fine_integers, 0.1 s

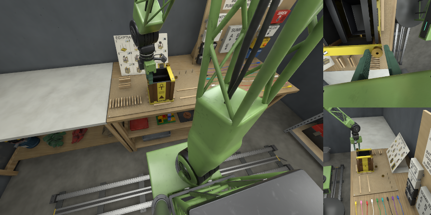R 496 122 193, 0 0 -100, -99 -13 0, 35. Camera 11 176 599, 57 -15 -81, -25 -97 0
49634,12215,19334,-23587,20717,-25,3511

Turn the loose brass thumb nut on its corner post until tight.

49613,12162,19393,-23517,20781,-28,3502
